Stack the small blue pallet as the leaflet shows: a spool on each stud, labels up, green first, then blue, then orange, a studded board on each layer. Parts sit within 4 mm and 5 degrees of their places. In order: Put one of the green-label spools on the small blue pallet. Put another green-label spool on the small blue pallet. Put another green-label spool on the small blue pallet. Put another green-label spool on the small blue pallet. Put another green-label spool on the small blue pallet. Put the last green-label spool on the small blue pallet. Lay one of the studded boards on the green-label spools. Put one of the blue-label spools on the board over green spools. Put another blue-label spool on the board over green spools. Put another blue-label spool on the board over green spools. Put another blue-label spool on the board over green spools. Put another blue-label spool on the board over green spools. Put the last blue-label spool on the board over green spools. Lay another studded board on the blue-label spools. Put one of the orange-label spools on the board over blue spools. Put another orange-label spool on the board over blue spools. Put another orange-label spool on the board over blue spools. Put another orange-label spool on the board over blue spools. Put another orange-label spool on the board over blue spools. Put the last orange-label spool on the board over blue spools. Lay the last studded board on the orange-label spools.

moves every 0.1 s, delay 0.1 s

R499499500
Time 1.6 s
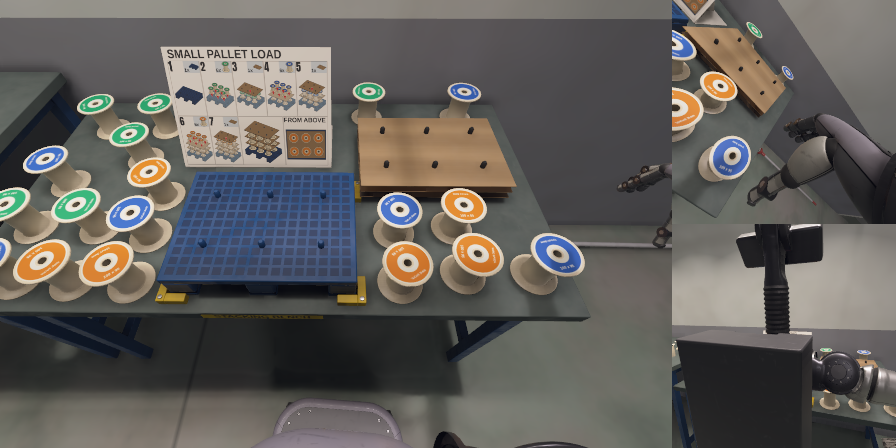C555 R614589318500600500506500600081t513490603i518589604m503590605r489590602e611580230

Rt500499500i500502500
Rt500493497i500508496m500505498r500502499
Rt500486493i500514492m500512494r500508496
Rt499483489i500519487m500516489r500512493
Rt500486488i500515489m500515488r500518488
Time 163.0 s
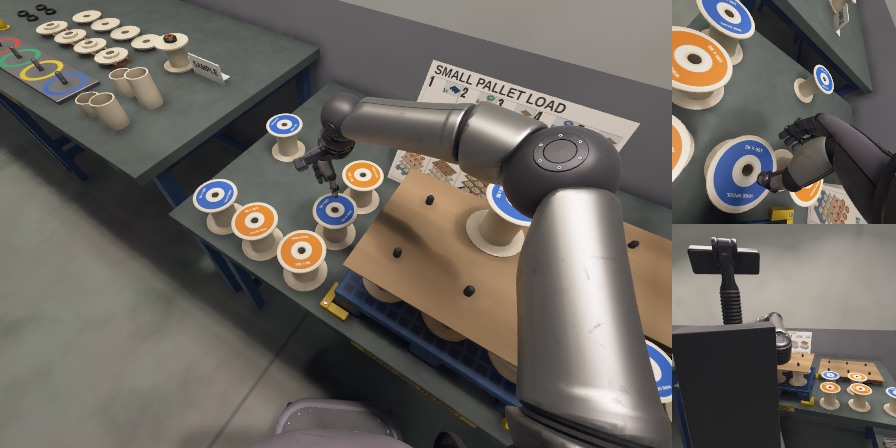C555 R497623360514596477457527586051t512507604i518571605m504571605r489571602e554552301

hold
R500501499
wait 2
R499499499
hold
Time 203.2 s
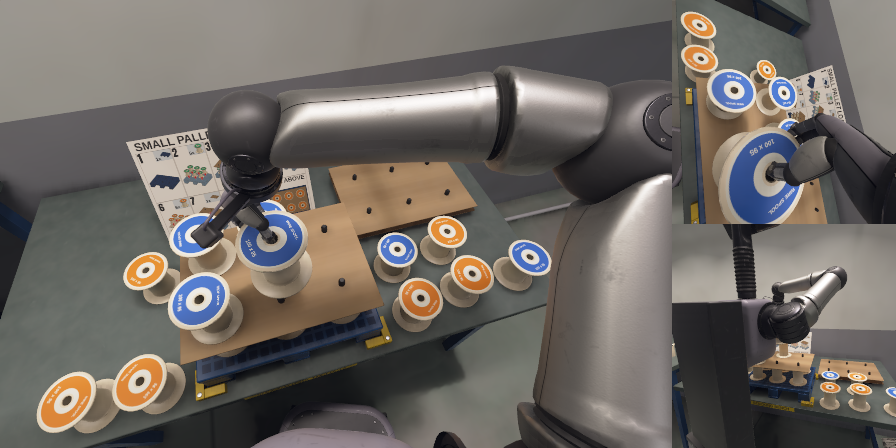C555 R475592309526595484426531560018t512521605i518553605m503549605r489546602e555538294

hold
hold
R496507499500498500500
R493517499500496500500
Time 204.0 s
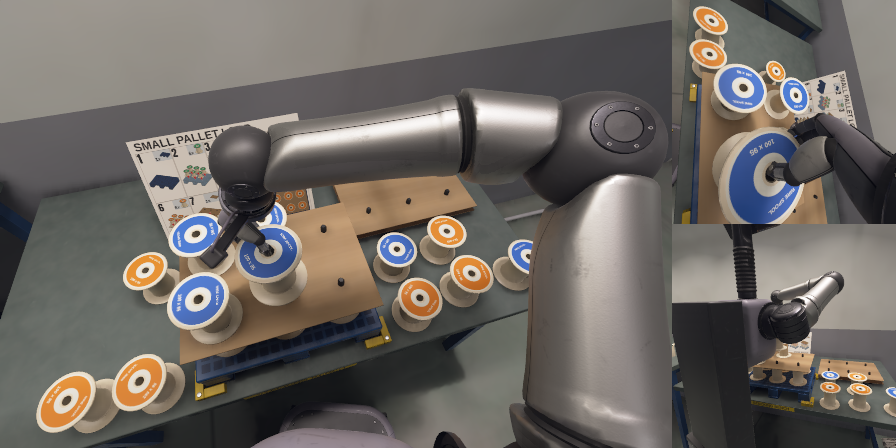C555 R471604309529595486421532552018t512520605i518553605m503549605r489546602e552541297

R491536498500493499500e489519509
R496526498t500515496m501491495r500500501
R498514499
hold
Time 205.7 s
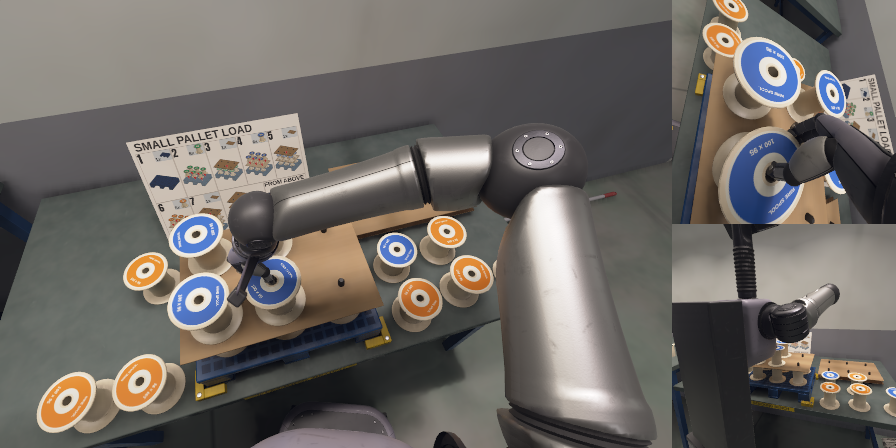C555 R469625307529595488416531545018t512521605i518553605m503549605r489547603e547552302

R499500500t500511497i500498499m501493497
R498499500t500504499i500499500m500498499
R497499500t500499500i500501500m500501500r500501500
R496499501t500498500i500503500m500503500r500503500
R495499501t500497500i500504500m500504500r500504500
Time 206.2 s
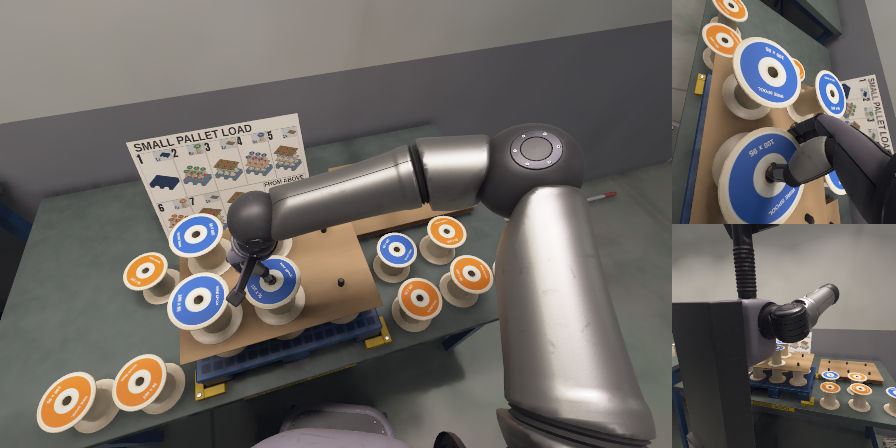C555 R468625307529595488416531545021t512518605i518554605m503550605r489547603e546552302

R495499501t500497500i500505500m500505500r500505500
R495498501t500490500i500512501m500516501r500515500
R497495501t501487500i500513501m500517501r500520500
R498489500t501487499i500511500m500514500e502498499
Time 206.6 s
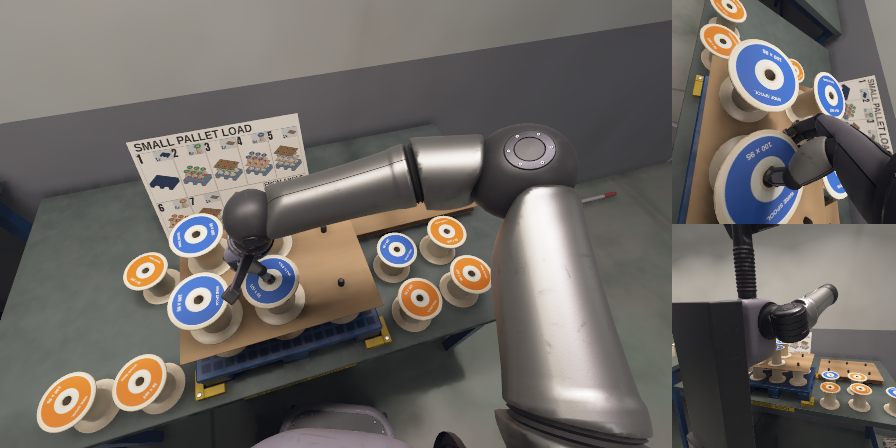C555 R467625308529595488416531545039t512511605i518563605m503561606r489558603e545552302

R500484500r500510499e504498499
R500487499t500498500i500502500e503497499
hold
Rt500505500
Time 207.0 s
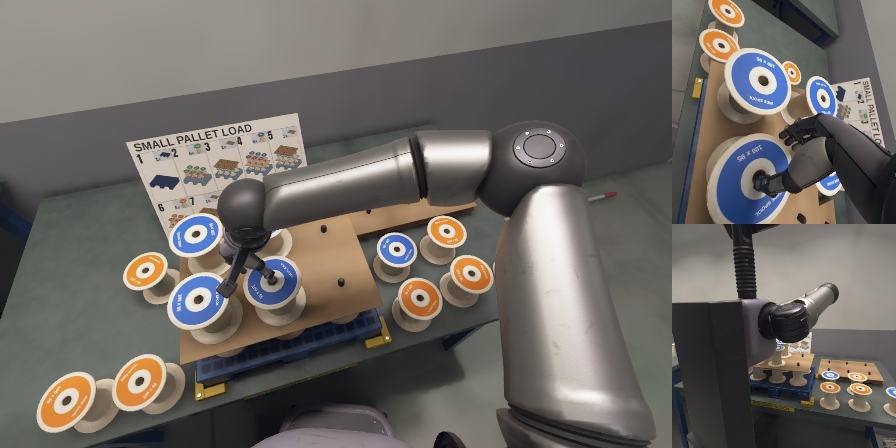C555 R466620308529595488416531545057t513502604i518571605m503571605r489572602e546551301

Rt500505500
Rt500504500
R500498499t500502500
R500491499
R501482500
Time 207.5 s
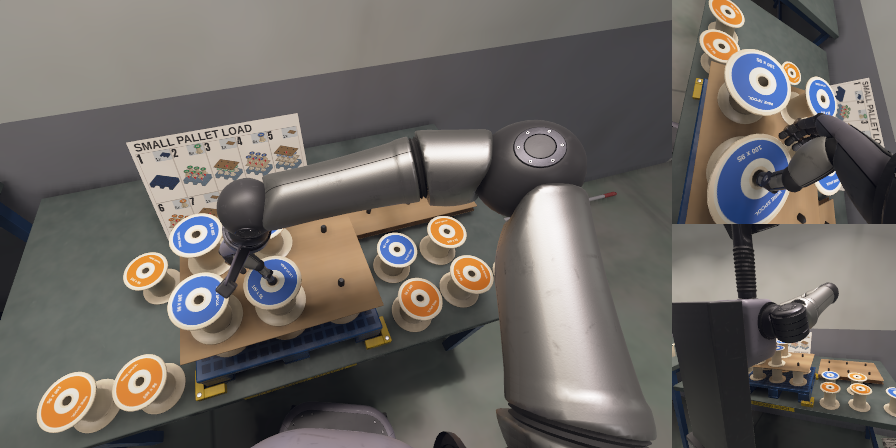C555 R466620308529595488416531545052t513507604i518571605m503571605r489572602e546551301

R506471501500501500500
R514465503500502500500
R529468507500504500500e532489491
R543476512500506500500e544493488
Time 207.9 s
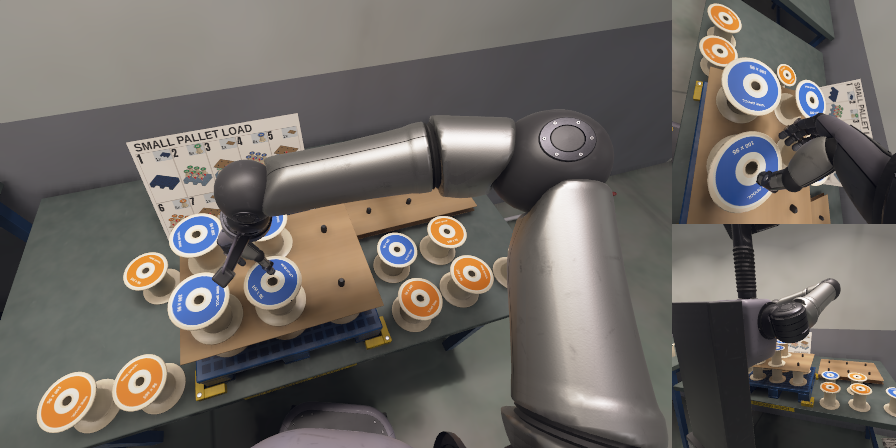C555 R469612309529595488417531546051t513507604i518571605m503571605r489572602e549546300

R555487515500507500500e553499485
R561495516500508500500e555504482
R563503516500508500500e555509479
R563507516500509500500e552511476
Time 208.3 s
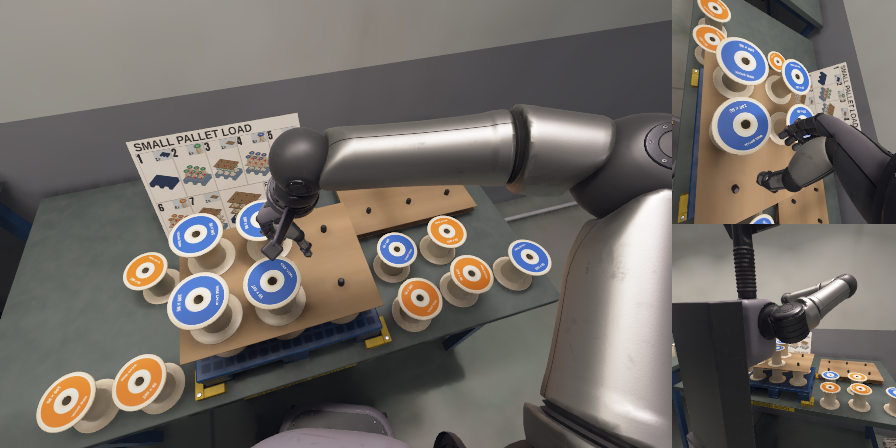C555 R486605314527595486421530553051t513507604i518571605m503571605r489572602e566545295

R562510517500509500500e548513474
R562512517500509500500e544515473
R561514516500510500500e541516471
R561515516500510500500e536517471
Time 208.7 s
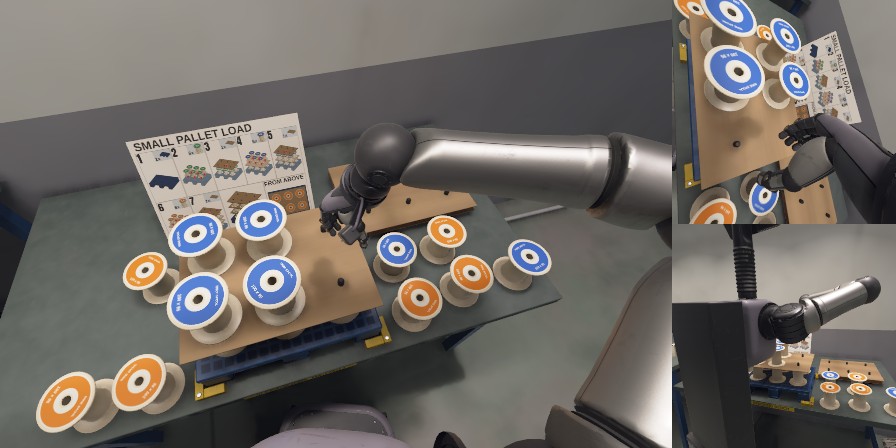C555 R509609320525595483427530561051t513507604i518571605m503571605r489572602e584550286

R560517516500510500500e532516470
R560517516500510500500e528517471
R560518516500510500500e524517472
R560519516500510500500e520515474
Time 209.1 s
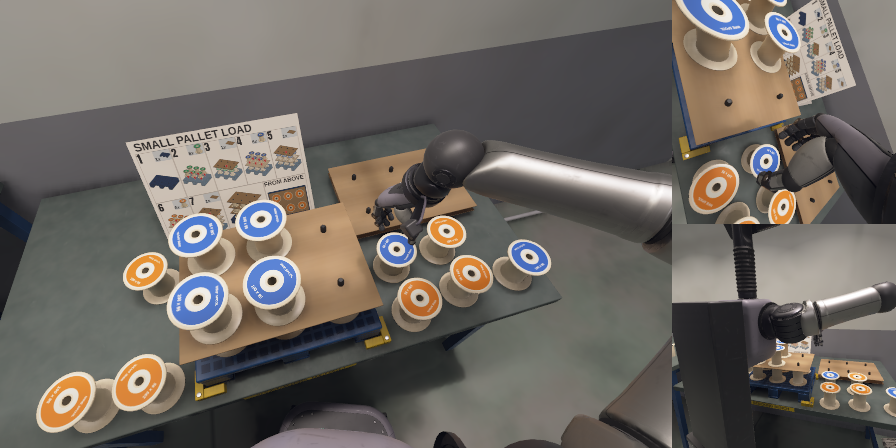C555 R531615326521596480435529570051t513507604i518571605m503571605r489572602e597556275

R560520516500510499500e517515476
R560521516501510499500
R559522515501510500500
R559522515501510500500
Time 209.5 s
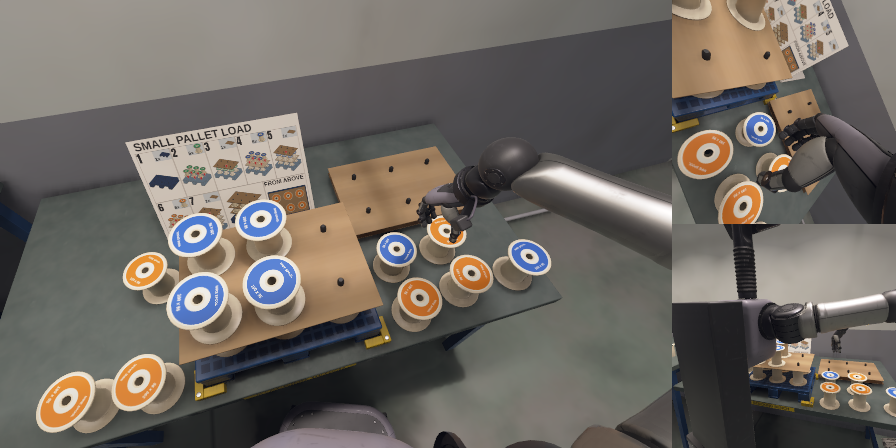C555 R553622332519596477444529577051t513507604i518571605m503571605r489572602e603562267

R559522515500510500500
R559524515500510500500
R558525515501510500500
R558526514501509499500
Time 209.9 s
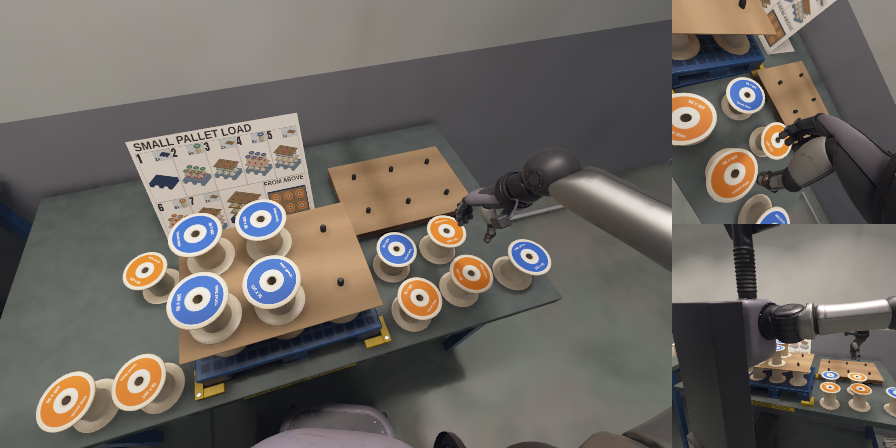C555 R574630338515596475454529584051t513507604i518571605m503571605r489572602e606565263

R558526514501509499500e499514506
R557527514500508500500
R556529514500508500500
R553530513501507500500
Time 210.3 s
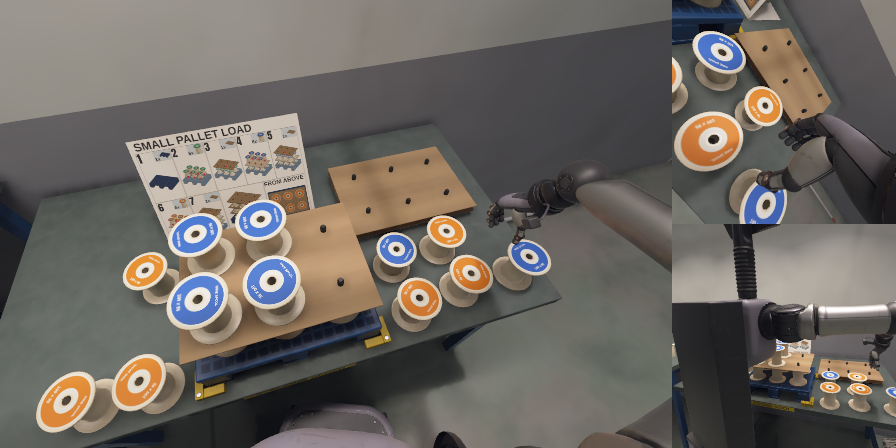C555 R596641344512596474464528589051t513507604i518571605m503571605r489572602e605570265

R547530511501507499500
R538528509501505499500
R525524506501503499500
R513519503
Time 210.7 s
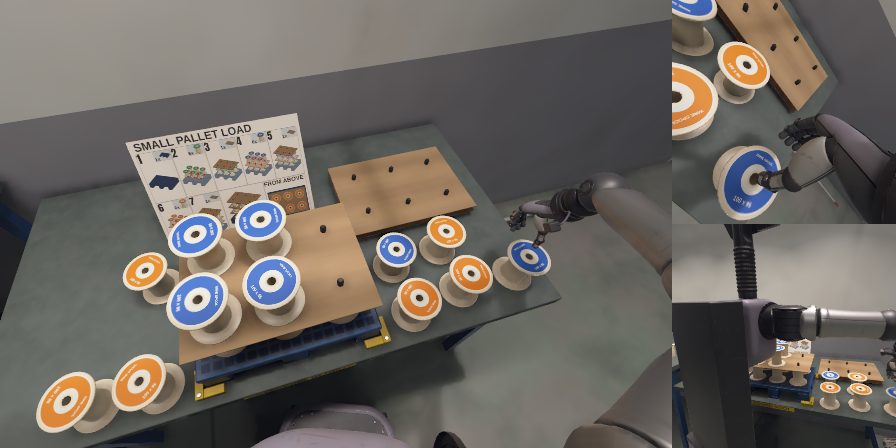C555 R613652348509596473471528591051t513507604i518571605m503571605r489572602e600576272

R505511501
R501505500
hold
hold
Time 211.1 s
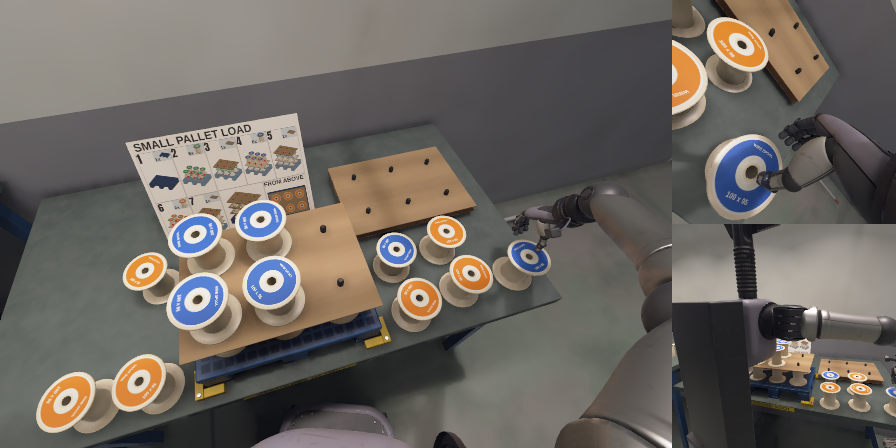C555 R617657349509596474472528592051t513507604i518571605m503571605r489572602e598580275

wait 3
R499498499
R498497499
hold
hold
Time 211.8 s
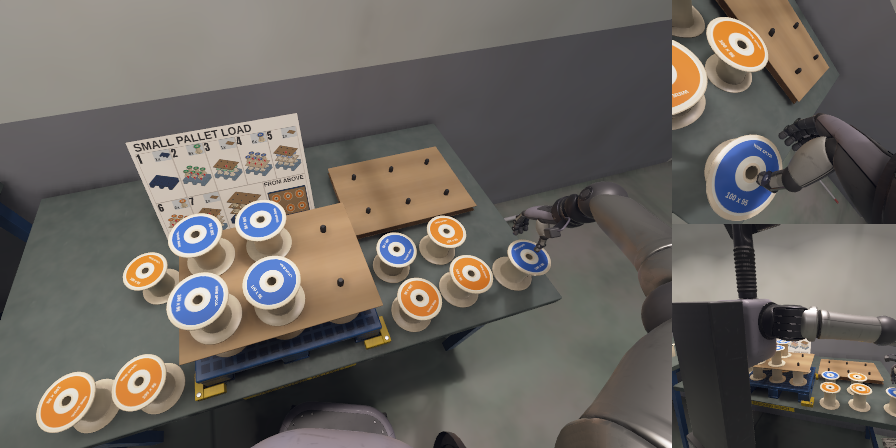C555 R617657349510596474472528592051t513507604i518571605m503571605r489572602e598580275

hold
R499507499
R499516499
R499523499
R499524499
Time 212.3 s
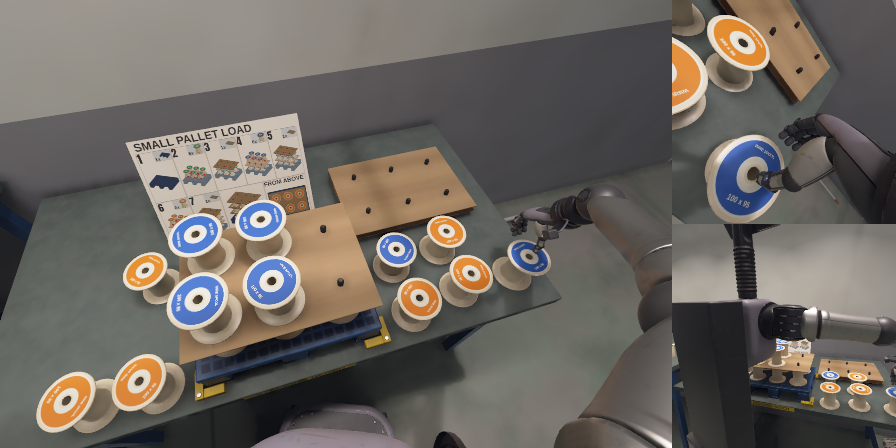C555 R617659349510596474472528592051t513507604i518571605m503571605r489572602e597581276

R499520499
R499514499
R499508499
R499503499500501500500
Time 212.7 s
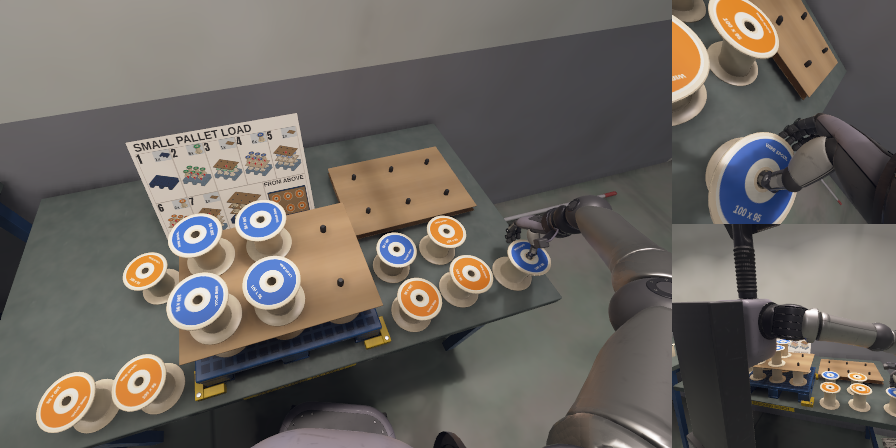C555 R617667349510596474472528592051t513507604i518571605m503571605r489572602e594587278

hold
hold
hold
Rt500505500i500495500m500495500r500495500
hold
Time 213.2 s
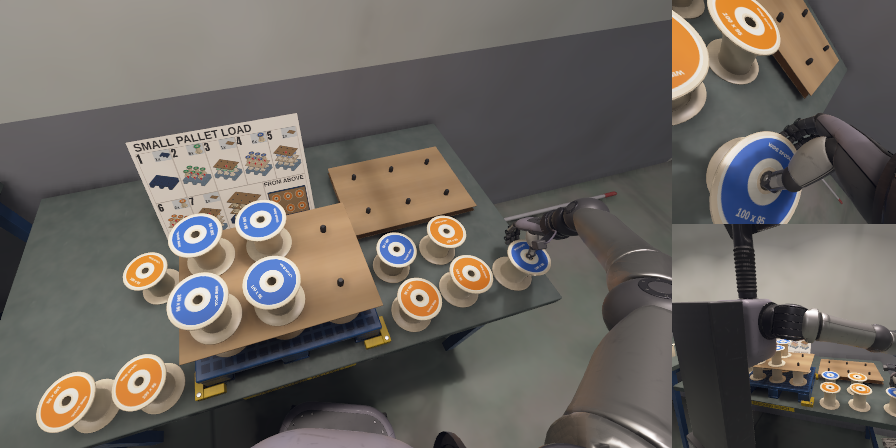C555 R617668349509596474473528592051t513507604i518571605m503571605r489572602e593587279

Rt500505500i500495500m500495500r500495500
Rt500505500i500495500m500495500r500495500
Ri500495500m500495500r500495500
Rt500504500i500495500m500495500r500495500
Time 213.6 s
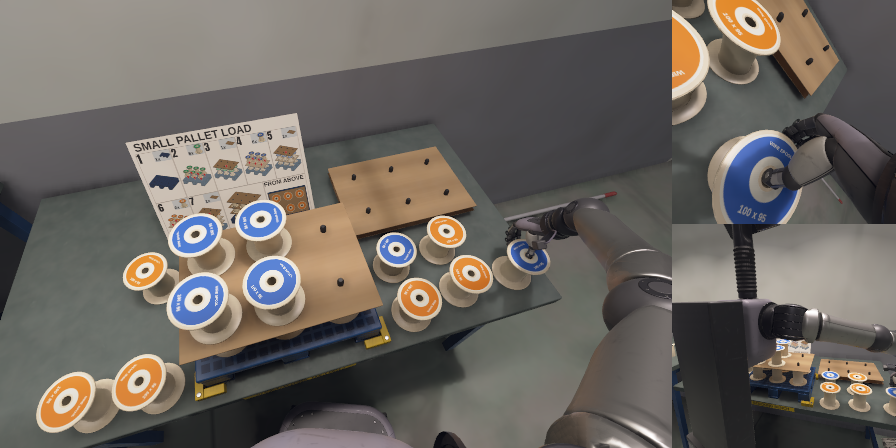C555 R617668349509596474473528592040t513512604i518565605m503565605r489566602e593587279

Rt500504500i500495500m500495500r500495500
Rt500504500i500495500m500495500r500495500
Rt500504500i500494500m500495500r500495500
Rt500505500i500494500m500495500r500495500
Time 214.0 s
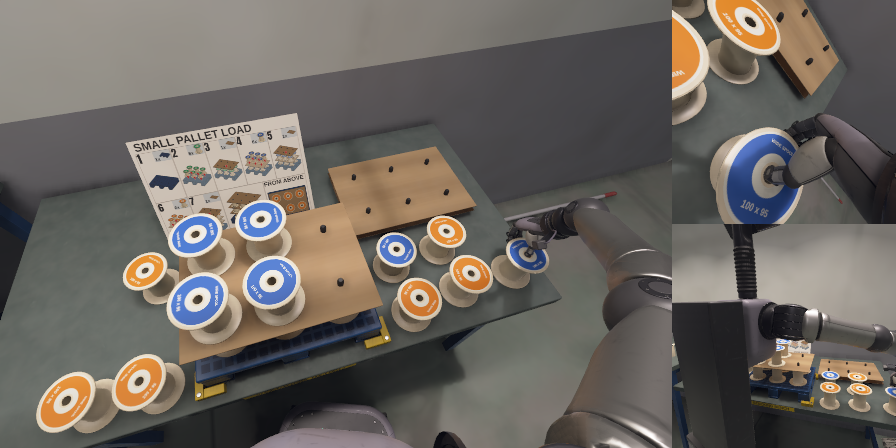C555 R617668349509596474473528592030t513516605i518558605m503559605r489560602e593587279

Rt499500500i500497500m500495500r500495500
Ri500500499m500495500r500495500
Rm500495500r500495500
Rt500501500i500501500m500495500r500495500
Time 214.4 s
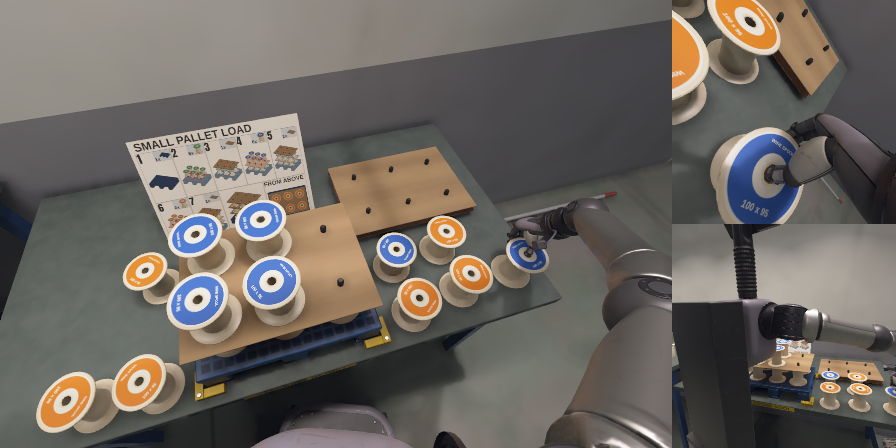C555 R617668349509596474473528592025t512516605i518555606m503553605r489554602e593587279

Rm500495500r500495500
Ri500501501m500495500r500495500
Rt501505499i500499499m500499499r500498500
Rt501510498i500496499m500499499
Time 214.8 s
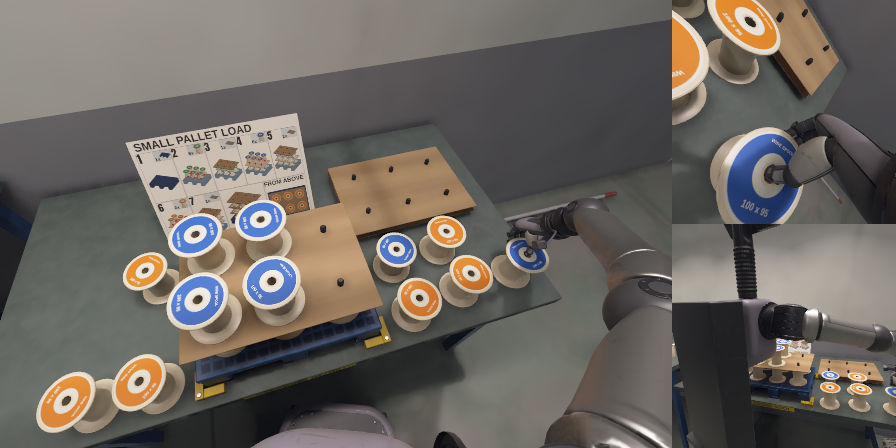C555 R617668349509596474473528592024t512516605i518557606m503548606r489547602e593587279

Rt501515497i499494498m500498498
Rt501514497i499494499m500496498
R499494500t500514497i500494499m501495498r500498499
R499485500t500511498i500496499
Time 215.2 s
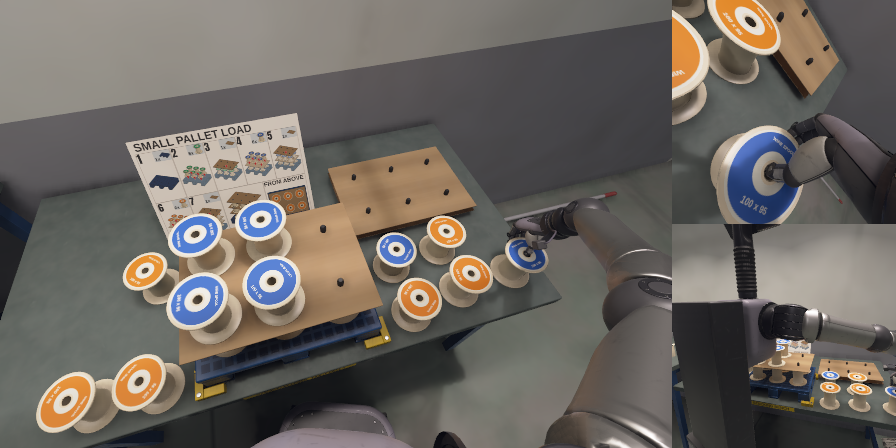C555 R617668349509596474473528592019t513519604i517554605m503548605r489547602e593587279

R498472499r500499500
R495459498m500495498
R488448496i500498500e521470479
R479442495t500513497i500497500m500494498r501498499
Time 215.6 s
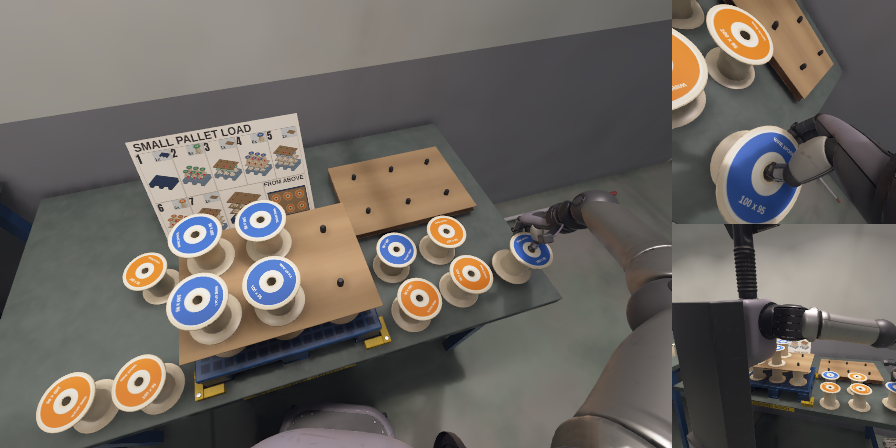C555 R616660349509596474473528592019t513519604i517553604m504549605r489546602e597581276

R469442493500499499500t500515496i500496499m500494497
R461446490499499499500
R453453488r500499500
R448458487
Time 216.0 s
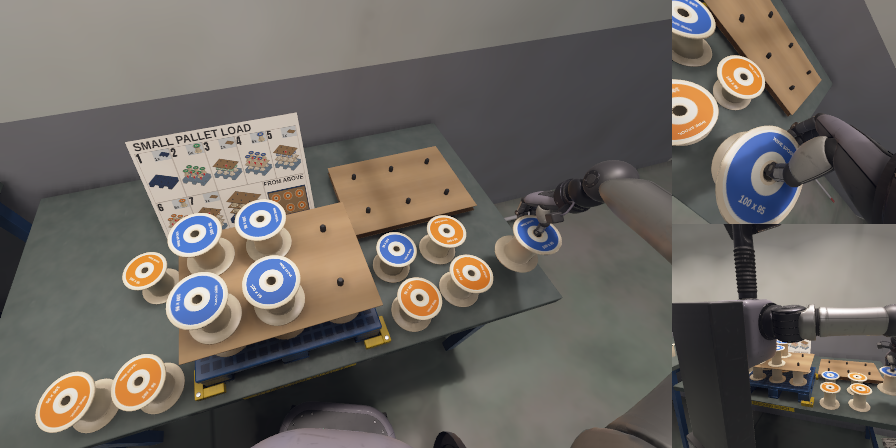C555 R607640347510596474472528592019t513520604i518553604m503549605r490545602e604570267

R444464487499500500500
R442469486e503491491
R439473486499500499500e501493496
R438476485
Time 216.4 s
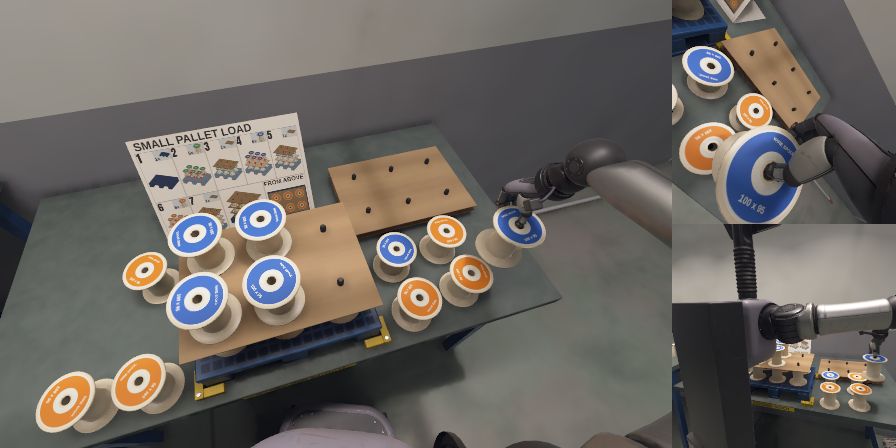C555 R591628343511596473472529592018t513520604i518552604m503549605r490546602e606564261

R437479485
R436481485498500500500
R436484485
R435486485
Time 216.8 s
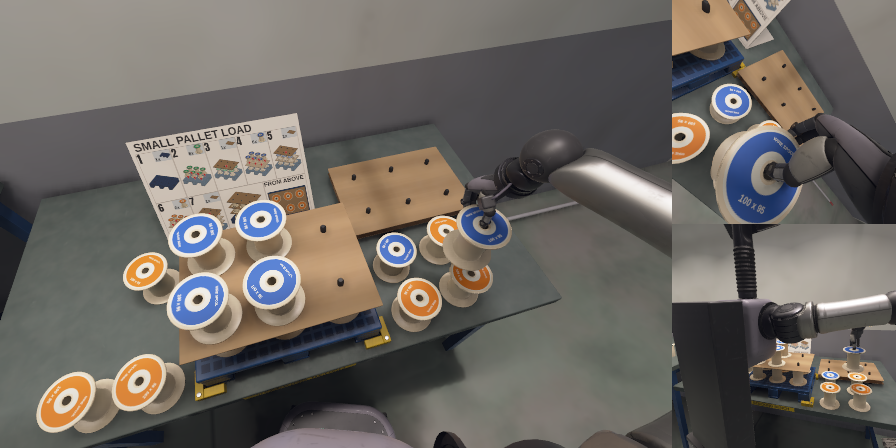C555 R566619337512595473473530592018t513520604i518552604m503549605r490546602e605561263

R435489484499500500500e484488524
R435490484499499499500
R435493484
R434494485
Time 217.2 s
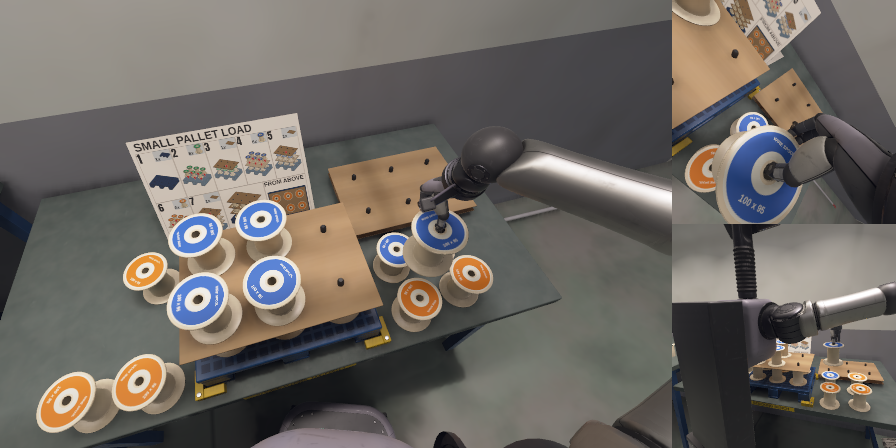C555 R543615331513595471473531591018t513520604i518552604m503549605r490546602e599556272

R434496485e466486533
R434498484499500500500t499515496m501493497e462489534
R438501485e460492532
R445503486e461492527
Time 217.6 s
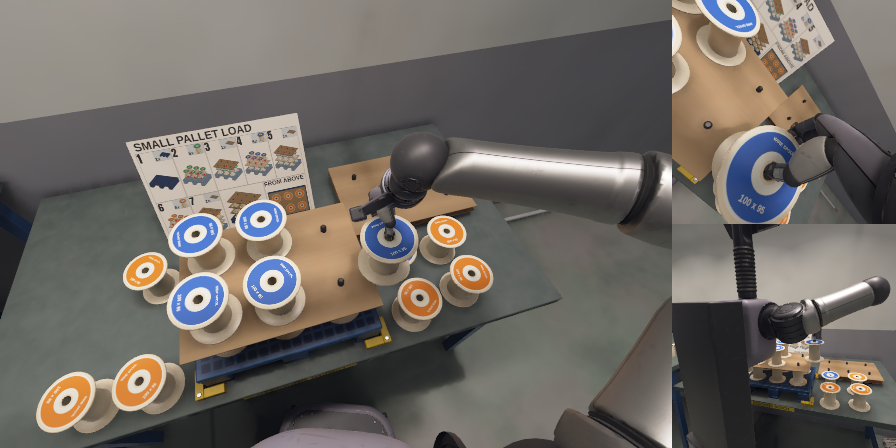C555 R520614325514595471473532591018t513520604i518552604m503549605r490546602e587550284

R457506489e468497521
R472509493
R485509496
R493505498
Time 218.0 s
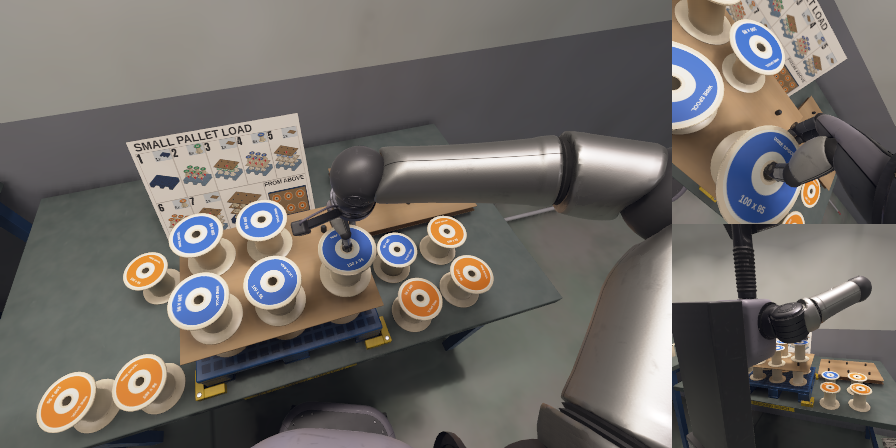C555 R504616321514594470473532591018t513520604i518552604m504549605r490546602e575549292

hold
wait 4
R500500500
Rt498515496i500498500r500498499
hold
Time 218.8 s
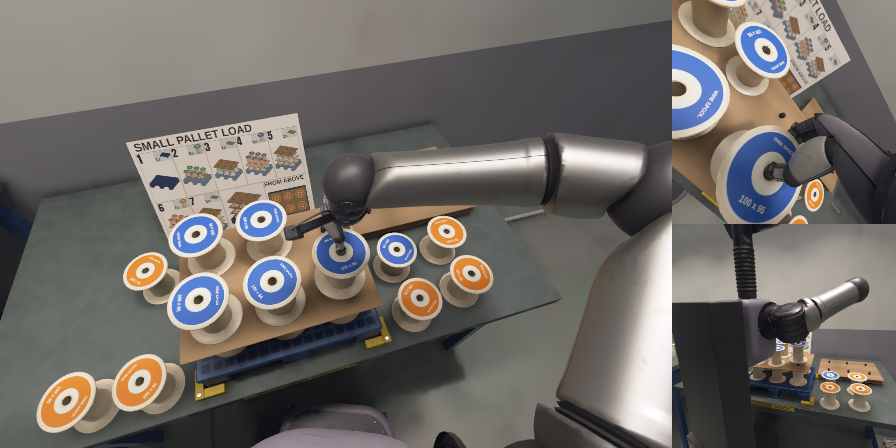C555 R502618321513595470472532591018t513520604i518552604m504549605r490546602e574549293

hold
R500502497500500499500
R500505495
R500509495
R499512496
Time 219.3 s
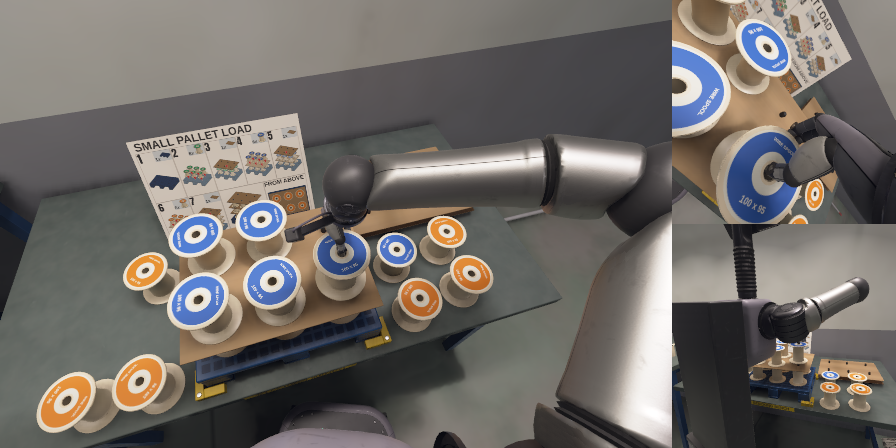C555 R502619320514594470473532591019t512520604i518553605m504549605r489545602e574549293

R499513498
R499513499
R499510499
R499507499
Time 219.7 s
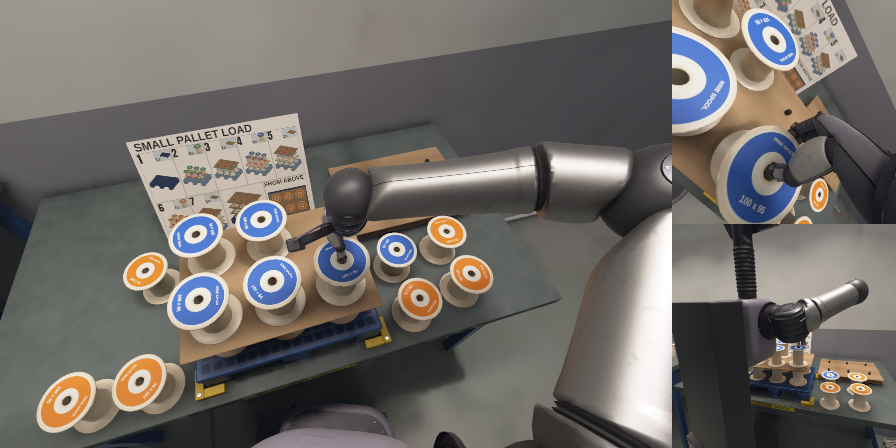C555 R502623320514594470473533591019t512520604i518553605m504549605r489545602e573551294

hold
hold
hold
Rt499507499i500498500m500496499r500499500
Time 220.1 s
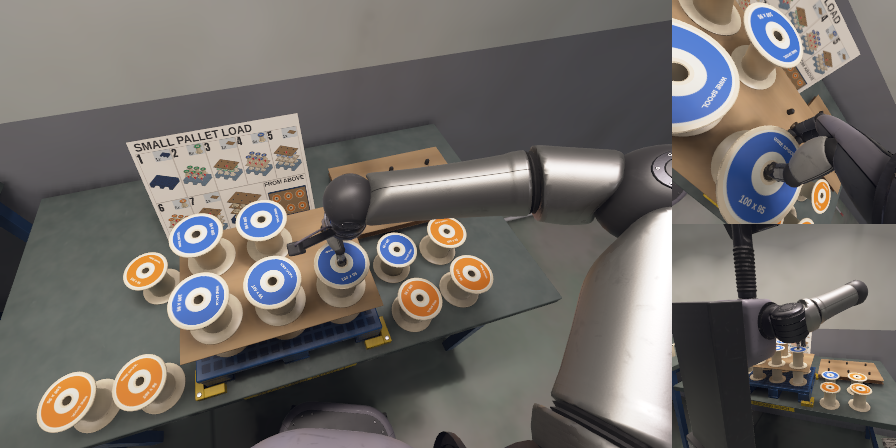C555 R502625320514595470473532591019t512520604i518553605m504549605r489545602e573552294

R499500500t500501500i500501500m500499500r500500501
R499499501t500499500i500502500m500502500r500502500
R498499502t500498500i500503500m500503500r500503500
R498499504t500497500i500504500m500505500r500503499
R498499504t500493499i500508500m500512500r500512500
R498498503t500485499i500515500m500515500r500523500
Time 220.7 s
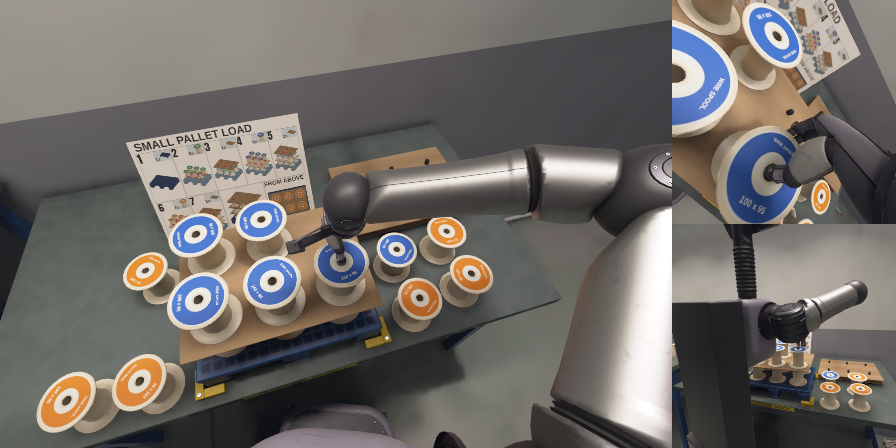C555 R502625320514594470473533591024t512517605i518556605m503551605r489548602e572552294

R498495502t500486499i500512500m500514500
R499489501t500494500m500511500e500499499
R499485499t500500501m500506500r500505500
R500487499t500502501
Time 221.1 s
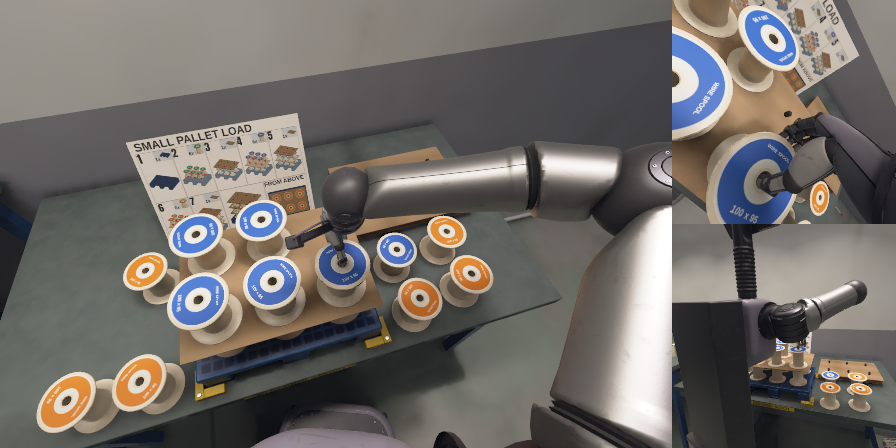C555 R502623321514594470473533590053t513504604i518570605m503568605r489570602e572551294

Rt500503500
R499497499
hold
hold
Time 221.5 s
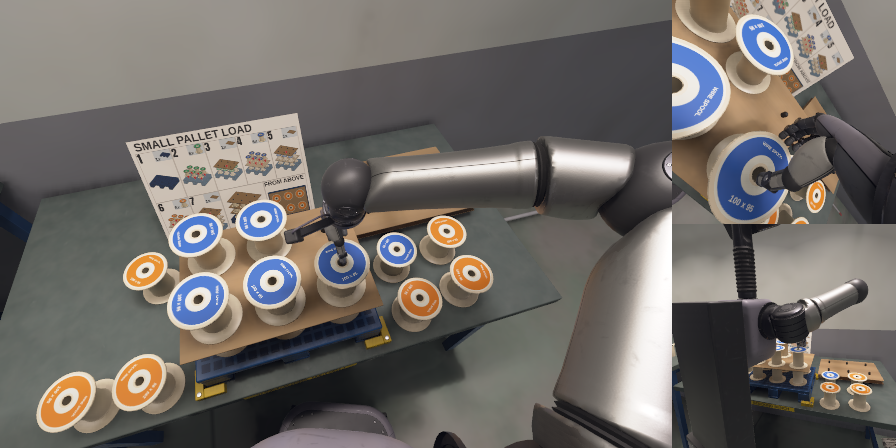C555 R502620321514594470473533591051t513507604i518570605m503571605r489572602e573550294

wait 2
R499491500
R499482500
R502472503
R508467508e508490491
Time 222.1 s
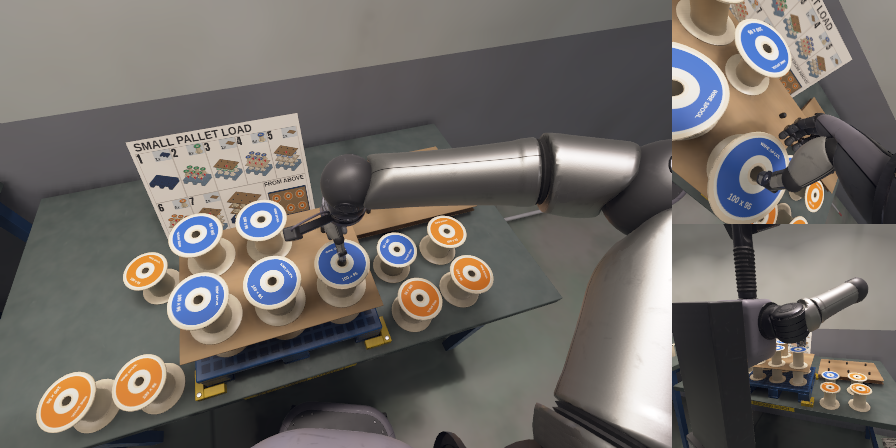C555 R502618321514594470473533591051t513507604i518570605m503571605r489572602e573549293

R520470518501500500500e515495489
R531477528e520501488
R540491536501500501500e522509489
R543504539
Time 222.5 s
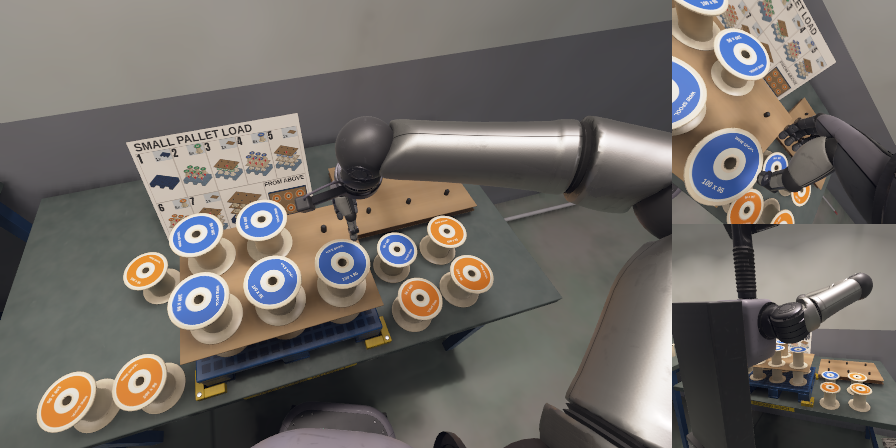C555 R508607327514595471473532591051t513507604i518570605m503571605r489572602e578546290

R543518538501501501500
R540528536
R535538532502500501500
R531545528e507526502
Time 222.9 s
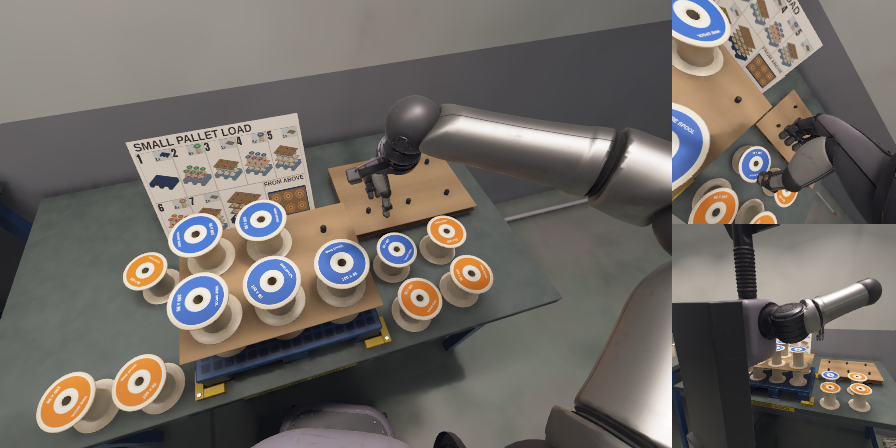C555 R523612341512595471473531591051t513507604i518570605m503571605r489572602e584552287

R525552522502500501500e504527504
R520556518e501530506
R515558513
R511559509501500501500
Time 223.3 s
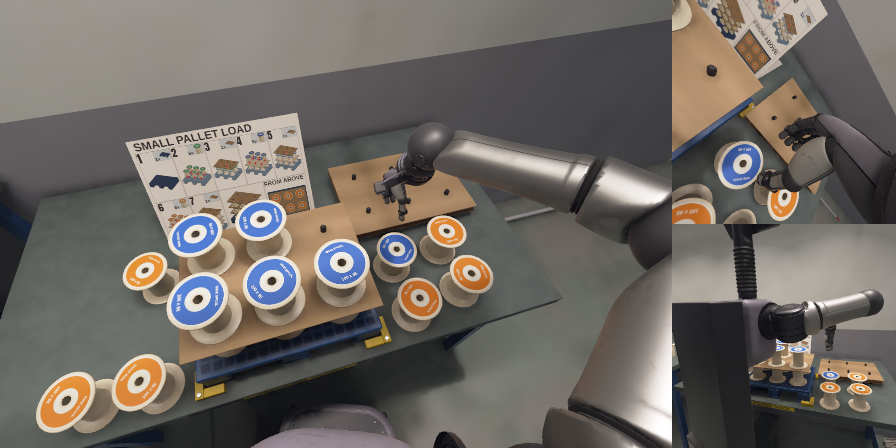C555 R533630351511596473472529592051t513507604i518570605m503571605r489572602e585561288

R506554505
R503547503
R501535501502501500500
R499524500e496515503
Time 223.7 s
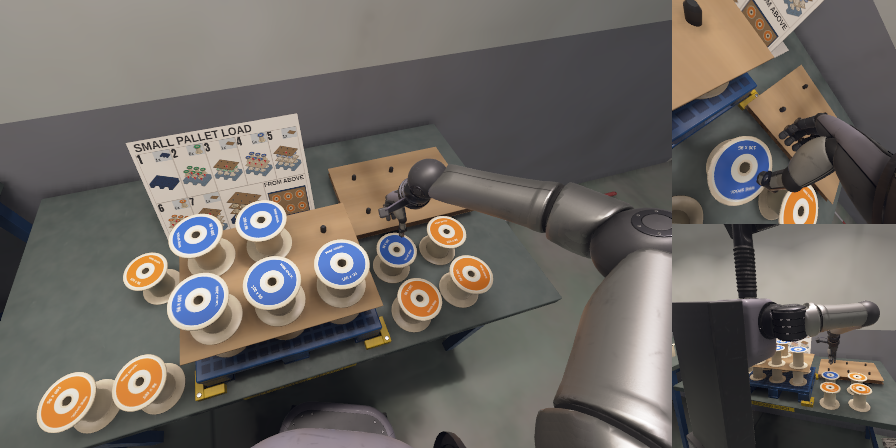C555 R536650353510596473472529592051t513507604i518570605m503571605r489572602e583571291

R499512499501500500500
R499505499
hold
hold
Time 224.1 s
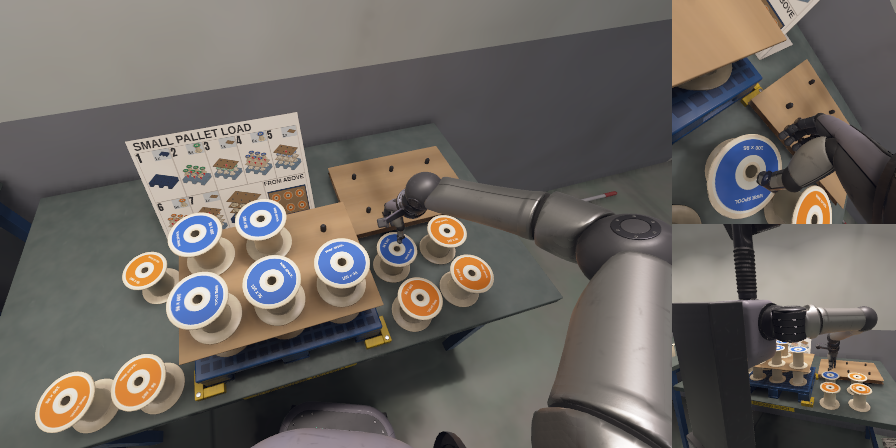C555 R537656353510596474472528592051t513507604i518570605m503571605r489572602e582573292

hold
hold
hold
R498498499
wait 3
R499508500
